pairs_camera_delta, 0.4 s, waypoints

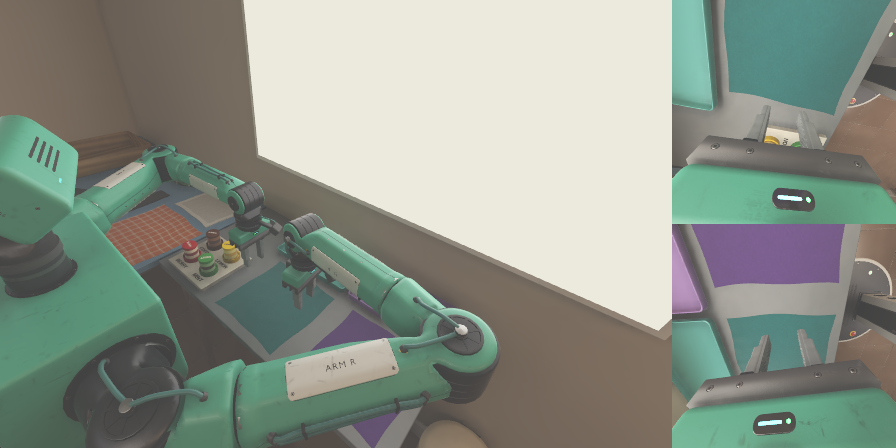R -81 190 780, -6 82 57, -53 45 -71, 40. L -245 102 906, -6 81 58, -60 43 -67, 40. Base. Camera 725, 5 -82 -57

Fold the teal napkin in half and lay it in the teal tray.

R: position x=-24 y=+19 z=+37 rotation rx=-0.1 ry=+7.3 rz=+5.4 | L: position x=+10 y=+32 z=+11 rotation rx=-0.1 ry=+3.1 rz=+1.7 | base forward=+0 left=+0 turn_left=+0.0
